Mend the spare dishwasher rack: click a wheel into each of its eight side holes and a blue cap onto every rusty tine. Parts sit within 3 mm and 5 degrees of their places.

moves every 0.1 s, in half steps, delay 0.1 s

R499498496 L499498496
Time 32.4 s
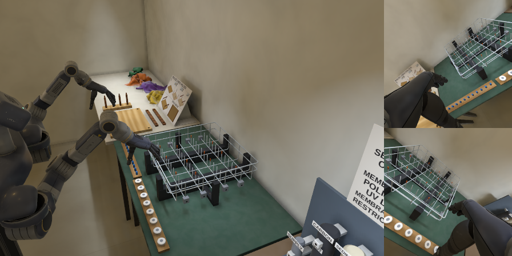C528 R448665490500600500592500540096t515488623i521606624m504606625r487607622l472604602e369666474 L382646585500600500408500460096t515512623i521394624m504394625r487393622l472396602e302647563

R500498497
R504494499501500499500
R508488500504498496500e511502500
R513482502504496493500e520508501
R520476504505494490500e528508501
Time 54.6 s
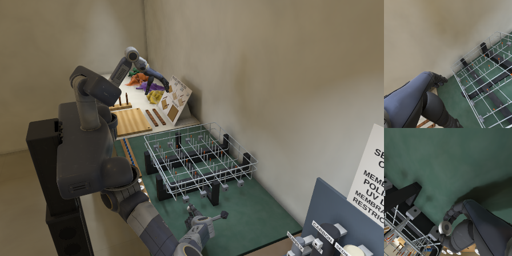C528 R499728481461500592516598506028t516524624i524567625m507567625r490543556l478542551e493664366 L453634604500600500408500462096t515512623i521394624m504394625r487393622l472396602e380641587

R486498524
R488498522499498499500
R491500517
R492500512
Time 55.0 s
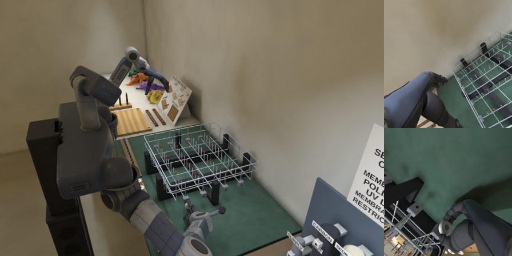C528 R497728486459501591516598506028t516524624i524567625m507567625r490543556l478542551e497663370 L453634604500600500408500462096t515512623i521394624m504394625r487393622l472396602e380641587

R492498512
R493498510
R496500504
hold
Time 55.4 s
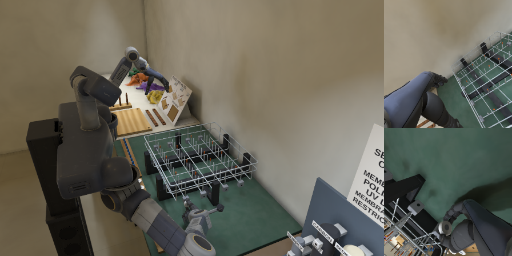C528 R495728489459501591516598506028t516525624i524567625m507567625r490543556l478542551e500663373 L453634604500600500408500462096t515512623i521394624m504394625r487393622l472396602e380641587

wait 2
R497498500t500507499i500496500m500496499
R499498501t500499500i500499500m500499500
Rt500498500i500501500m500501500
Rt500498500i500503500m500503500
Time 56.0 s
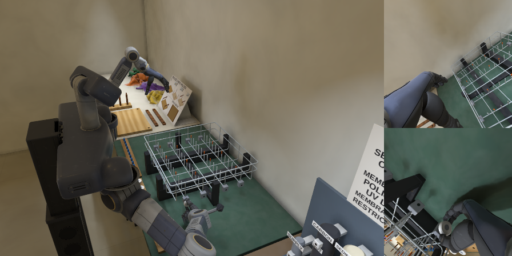C528 R495728489460501591516598506029t515523624i524568626m507568626r490543556l478542551e500663373 L453634604500600500408500462096t515512623i521394624m504394625r487393622l472396602e380641587

R499498499t500497500i500504500m500504500
R500500494t500494500i500508500m500509500r500499502l500499501
R503498483t500495500r500497503l501497503
R506494478501502501500m500505500r500498506l500499504
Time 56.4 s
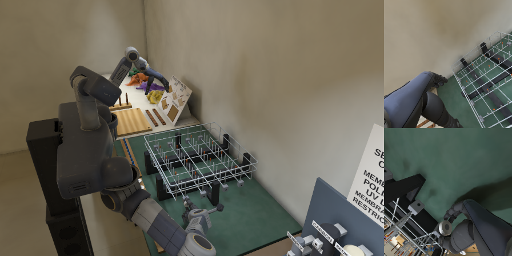C528 R495728489459501591516598506038t515520624i524572625m507573626r490542556l478542551e500663373 L453634604500600500408500462096t515512623i521394624m504394625r487393622l472396602e380641587

R504484480r500499504l501499503
R498474483503502500500r500500503l500501504
R496468490r500500502l501499504
R494470497r500500502l501499504
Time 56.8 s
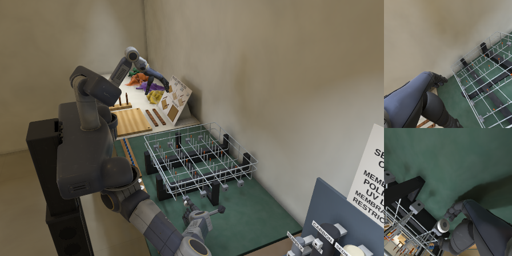C528 R496724485461500592516598507046t515517624i524577625m507578626r490540561l478540555e496662368 L453634604500600500408500462096t515512623i521394624m504394625r487393622l472396602e380641587

R493482504r500500502
R493492510r500500502l500500501
R488494517r500500502
R482492525
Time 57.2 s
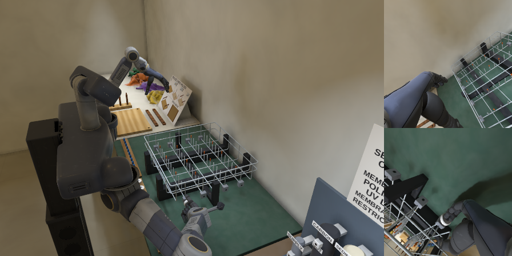C528 R495720485461500592516598507046t515516624i524577625m507577625r490540564l479539559e498657369 L453634604500600500407500462096t515512623i521394624m504394625r487393622l472396602e380641587

R478490529501500501500r500500501
R472488537
R473490536
Ri500501501
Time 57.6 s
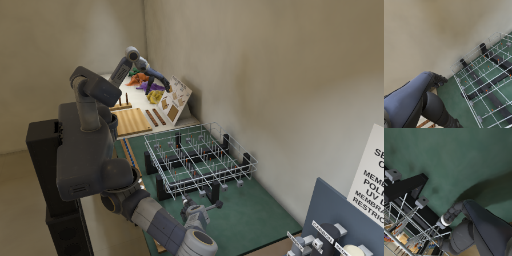C528 R495720486463502593517599504045t515516624i523577625m506577624r490540566l479539559e501653372 L454633602500600500407500462096t515512623i521394624m504394625r487393622l472396602e380641587

Rm500501502
R476490533
R478492529i501502501
R490496510e485530484
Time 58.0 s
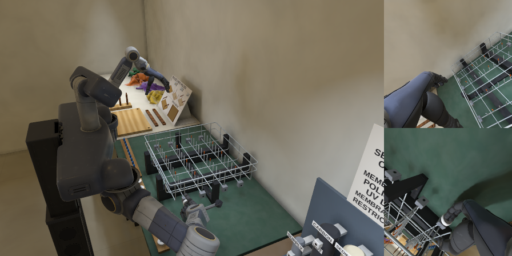C528 R495720486463504593517598503045t515516624i523576625m506577624r490540566l479539559e502652372 L454633602500600500407500462096t515512623i521394624m504394625r487393622l472396602e380641587

R502500485508494500500i501502502m500501503
R507500463512484489500m500501502
R506500448515470475500m500499500
R500500448515462467500i500499499m500499499
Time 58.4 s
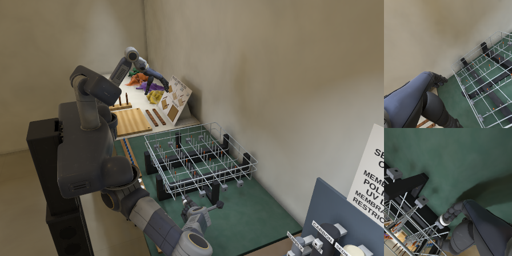C528 R495720483457501590520598508047t515516624i524579626m506578627r490540566l479539559e495658366 L452634605500600499408500462096t515512623i521394624m504394625r487393622l472396602e379641587

R493500454517458462500
R488500464515458461500m500500499
R484500471514458459500e482518492
R480500475516456458500e489514497
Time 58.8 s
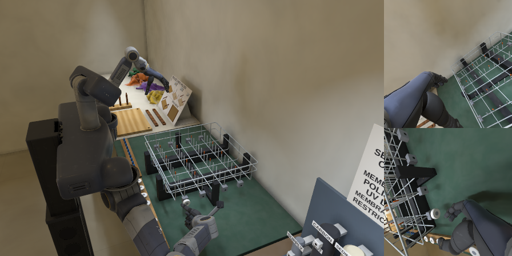C528 R493720472433507574540587528046t515516624i524578625m506577626r490540566l479539559e485666360 L453633603500600500408500462096t515512623i521394624m504394625r487393622l472396602e380641587

R477500478517456460500e493510498
R477500481515458461500
R477500481515458461500
R474498484515458461500
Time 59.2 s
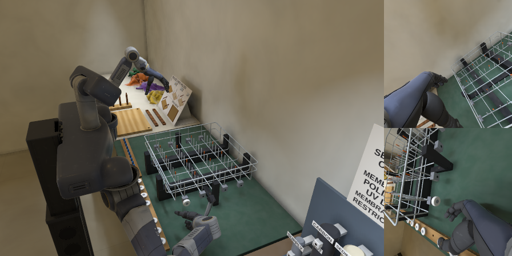C528 R488721467417524551551568553046t515516624i524578625m506577625r490540566l479539559e483668359 L453634604500600500408500462096t515512623i521394624m504394625r487393622l472396602e380641587

R472498485514458459500
R471500486514458459500
R469500488517458460500e501498501
R469500490517458460500
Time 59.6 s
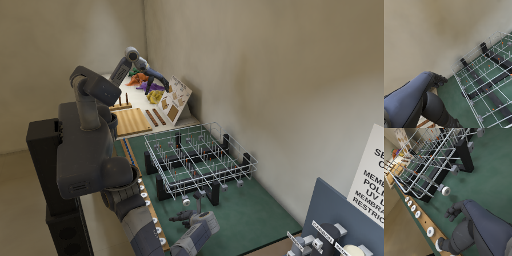C528 R482722462415546526548545576046t515516624i524578625m506577625r490540566l479539559e482670359 L453634604500600500408500462096t515512623i521394624m504394625r487393622l472396602e380641587

R468500492515458461500
R466500493515458461500
R465500497514458459500
R465500503514458459500
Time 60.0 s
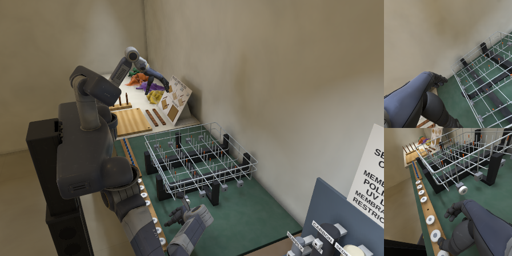C528 R476723460428569507530522593046t515516624i524578625m506577625r490540566l479539559e482669359 L453634604500600500408500462096t515512623i521394624m504394625r487393622l472396602e380641587

R462502509515458461500e522492512
R458502514515458461500e529492519
R457502521515458461500
R455504531515458461500
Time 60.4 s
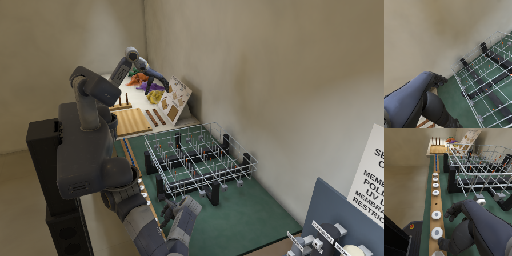C528 R468724462452588496502506600046t515516624i524578625m506577625r490540566l479539559e487668361 L453634604500600500408500462096t515512623i521394624m504394625r487393622l472396602e380641587

R455506539515458461500
R456510541514460462500
R459514535514462462500
R470518523512468469500
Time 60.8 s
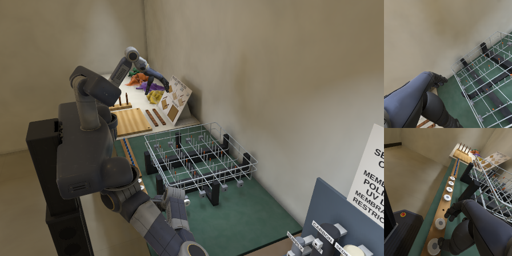C528 R459727471486599496467499594046t515516624i524578625m506577625r490540566l479539559e500672377 L453634604500600500408500462096t515512623i521394624m504394625r487393622l472396602e380641587

R483518511509478478500
R493512504506488489500
hold
hold
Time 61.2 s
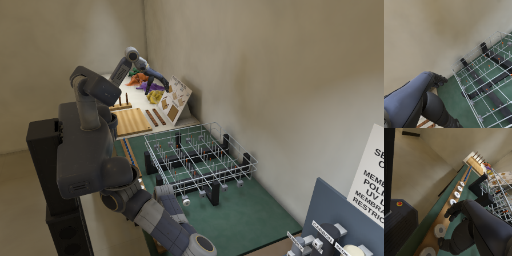C528 R456730474500600500454500589046t515516624i524578625m506577625r490540566l479539559e502674381 L453634604500600500408500462096t515512623i521394624m504394625r487393622l472396602e380641587

hold
R500510497
R500522494t500504500i500496500m500496500
R499528496i500495500m500495500
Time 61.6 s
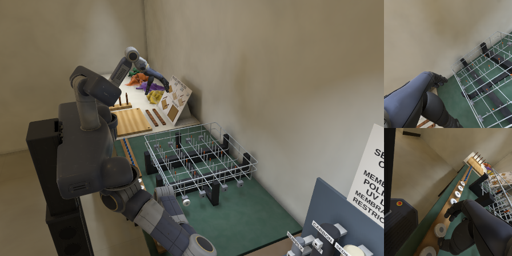C528 R456732474500600501453499588046t515516624i524578625m506577625r490540566l479539559e502674381 L453634604500600500408500462096t515512623i521394624m504394625r487393622l472396602e380641587

R500526497t500504500i500495500m500495500
R500520497t500503500i500495500m500495500
R499514499t500503500i500495500m500495500
R499508499t500503500i500495500m500495500
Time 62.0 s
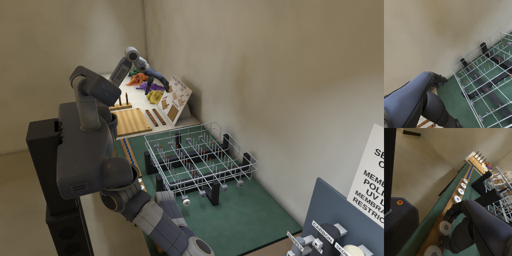C528 R457737474500600500453499589035t515521624i524571625m506571625r490540566l479539559e500676381 L453634604500600500408500462096t515512623i521394624m504394625r487393622l472396602e380641587

R499502499t500503500i500495500m500495500
Rt500499500i500495500m500499500
Rt500502499i499498499m500498499
Rt500509498i499497498m500496498r500501498l500500499
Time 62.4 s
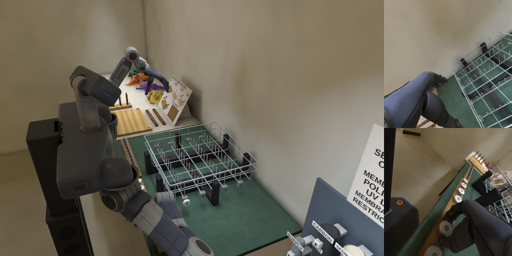C528 R456737474500600501453499589031t515521624i524567626m506568625r490540566l479539559e500677381 L453634604500600500408500462096t515512623i521394624m504394625r487393622l472396602e380641587

R502496496499502501500t501515497i499495498m500494498r500500497l501500497
R504478493498508507500t500511498i499495499m500495498
R510460488497518517500r500500497l501501497
R523454475493530528500r500500497l501500497
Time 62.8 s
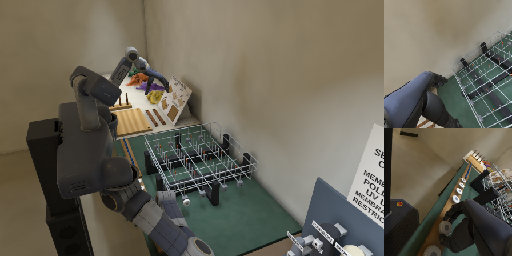C528 R457734473495600500458498591028t515524624i524567625m506567625r490540563l479539557e500675380 L453634604500600500408500462096t515512623i521394624m504394625r487393622l472396602e380641587

R537458463492538538500l500500498
R545468455490542542500t501511498i499494499m500494498r500500497l500500498
R551480452490544545500t501513497i499493498m500493498l500500498
R552490462490544545500t501514497r500501497l500501498
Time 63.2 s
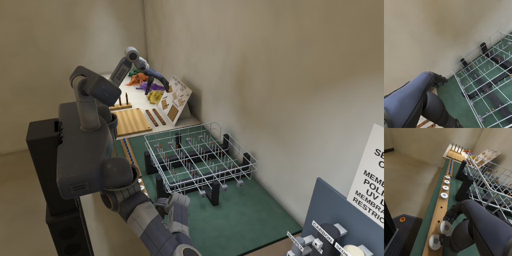C528 R465726465467594499487497599028t515524624i524567625m506567625r491540559l479539554e493666366 L453634604500600500408500462096t515512623i521394624m504394625r487393622l472396602e380641587

R553494475490544545500l500501498
R556498489490544545500
R557502496489544543500r499501499l500501499
R558502503490542542500
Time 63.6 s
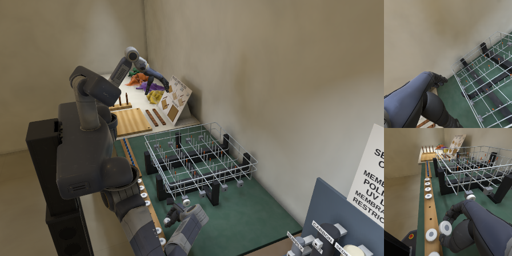C528 R476725461438578509521505598028t515524624i524567625m506567625r491541557l479540552e482668358 L453634604500600500408500462096t515512623i521394624m504394625r487393622l472396602e380641587

R556504508490542542500
R555506512489544543500r500502499l500501499e511510512
R556506516489544543500e515506513
R556506519490544542500e514510515
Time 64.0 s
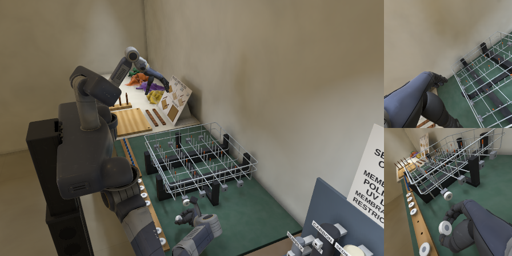C528 R489725464421555528547525585028t515524624i524567625m506567625r490542556l478542551e482671360 L453634604500600500408500462096t515512623i521394624m504394625r487393622l472396602e380641587

R556508522490544542500e514510515
R554508523490544542500e516506515
R551508526490544542500e518504516
R549508526490544542500e518504516
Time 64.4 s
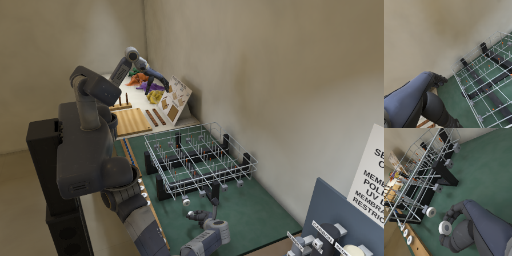C528 R502725470420531552560549563028t515524624i524567625m506567625r490543556l478542550e486673363 L453634604500600500408500462096t515512623i521394624m504394625r487393622l472396602e380641587

R547508527490544542500e518502516
R546508531489546543500e522496518
R543506534489546543500e523494519
R537506537490544542500e521498519
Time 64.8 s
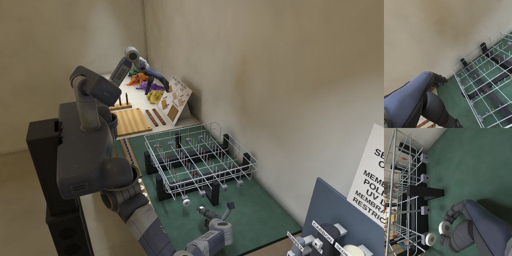C528 R513727478436511576557573537028t515524624i524567625m506567625r490543556l478542550e490673367 L453634604500600500408500462096t515512623i521394624m504394625r487393622l472396602e380641587

R528506539492542541500e523496522
R517504539493534534500e526490522
R506502533495526524500
R499500520497514514500
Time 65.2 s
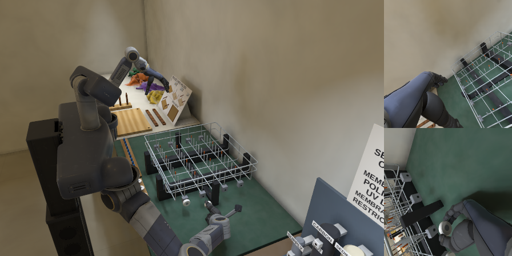C528 R520727487458501591542589519028t515524624i524567625m506567625r490543556l478542550e495672371 L453634604500600500408500462096t515512623i521394624m504394625r487393622l472396602e380641587

hold
hold
hold
R493500510499498499500
R487500521
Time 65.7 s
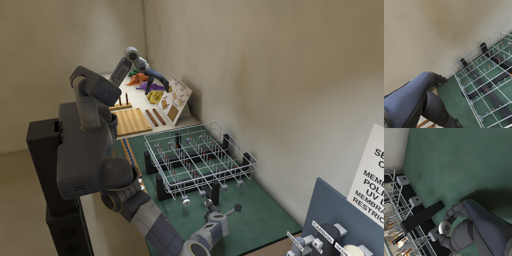C528 R520728489462500592539591516028t515524624i524567625m506567625r490543556l478542550e497671373 L453634604500600500408500462096t515512623i521394624m504394625r487393622l472396602e380641587

R484500523499498499500
R485500522499498499500
R487500518
R491500514
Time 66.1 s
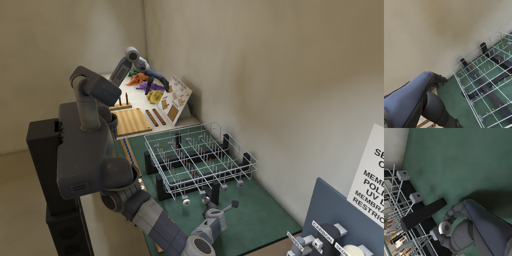C528 R517728495460502592540591515028t515524624i524567625m506567625r490543556l478542550e501670377 L453634604500600500408500462096t515512623i521394624m504394625r487393622l472396602e380641587

R492498512
R494498511
hold
R497500500
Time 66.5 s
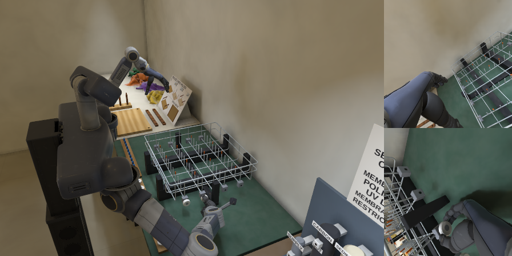C528 R516728497460502592540591516028t515524624i524567625m506567625r490543556l478542550e502669379 L453634604500600500408500462096t515512623i521394624m504394625r487393622l472396602e380641587

hold
hold
Rt500507499i500497500m500496499
R499500501t499500500i500499500m500499500
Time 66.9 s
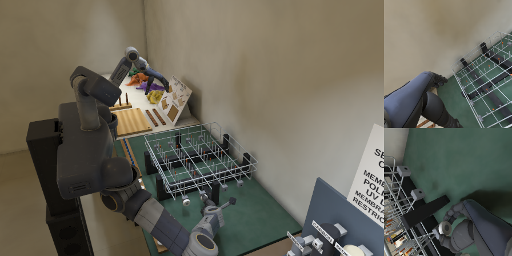C528 R515728497460502592540591515028t515524624i524567625m506567625r490543556l478542550e502669379 L453634604500600500408500462096t515512623i521394624m504394625r487393622l472396602e380641587

Rt500499500i500501500m500502500
Rt500498500i500503500m500503500
R497498497t500497500i500505500m500504500
R499498493t500494500i500508500m500508500r500499502l500499501
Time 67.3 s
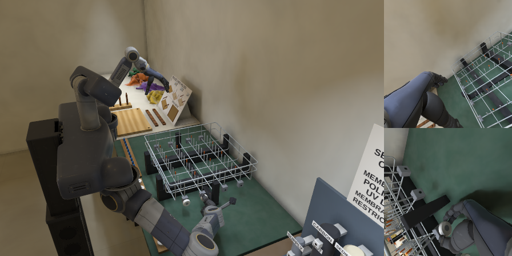C528 R515728498460502592539591515032t515521624i524568625m507569625r490543556l478542550e503670380 L453634604500600500408500462096t515512623i521394624m504394625r487393622l472396602e380641587

R505498485t500495500i500507500m500507500r500496504l501498505
R505494479503502500500t500497500r500499505l500498504
R499484476i500502500r500499503l501498506
R492474480501504501500r500501505
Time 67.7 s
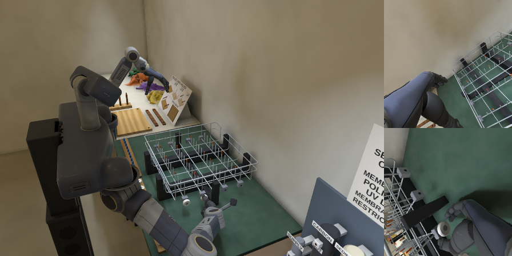C528 R516727495461501592539591516045t515516624i524576625m507577625r490540559l478540554e501670377 L453634604500600500408500462096t515512623i521394624m504394625r487393622l472396602e380641587

R488470487l501500504
R486472494l500500502
R489482502501500499500r500500502
R491492508l500500501
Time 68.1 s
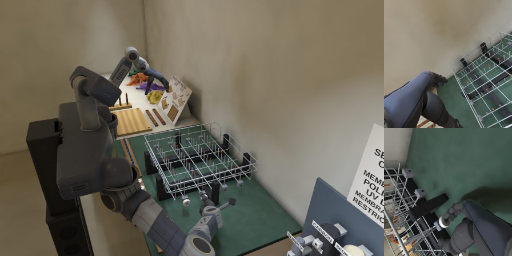C528 R514722492463500593539591515046t515516624i524577625m507577625r490541564l479539559e500665373 L453634604500600500408500462096t515512623i521394624m504394625r487393622l472396602e380641587

R487496515r500499501e515488516
R479494525i500501500m500501500r500499501e522484523
R472492534e523490530
R465490541m500502501e522496532
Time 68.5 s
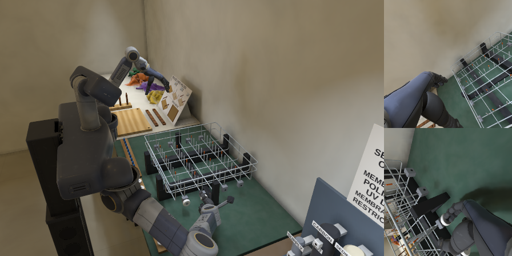C528 R513721494464501593540590514045t515516624i524576625m506576624r490540566l479539560e502662375 L454633603500600500407500462096t515512623i521394624m504394625r487393622l472396602e380641587

R463490540i500502501m500502502e515504525
Re509514519
Ri500502502m500502503
hold
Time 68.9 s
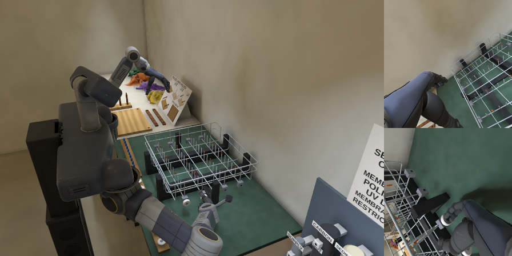C528 R513721494466503594542590512045t515516624i524577624m506577624r490540566l479539560e504658377 L454633602500600500407500462096t515512623i521394624m504394625r487393622l472396602e380641587

R469492534
R484496512i500503502m500503503
R500500486508490503500m500503503
R505502465510480490500
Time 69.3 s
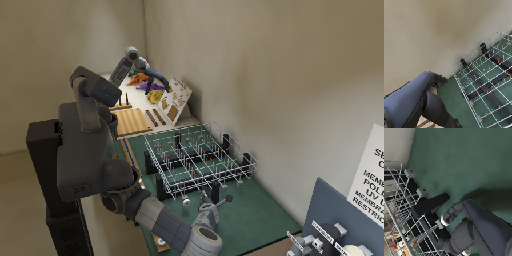C528 R513721493464502593541590514046t515516624i524577626m506578626r490540566l479539560e502661374 L453633603500600500408500462096t515512623i521394624m504394625r487393622l472396602e379641587

R505500449512468475500
R496498446515462467500i500498499m500498499
R486498453517458462500m500498498
R477500464515456461500
